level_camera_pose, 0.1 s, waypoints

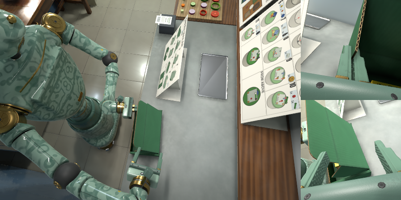R -32 697 43, 21 57 80, 97 0 -25, 80. L -61 855 286, 99 9 -6, -6 -2 -100, 2. Base. Camera 975, -4 93 37, 100 4 0
R492674261521557580597500475080 L485714322599509494494498400002 B500500500

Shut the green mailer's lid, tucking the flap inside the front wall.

R492676268513557581599500484080 L485714321599509494494497400000
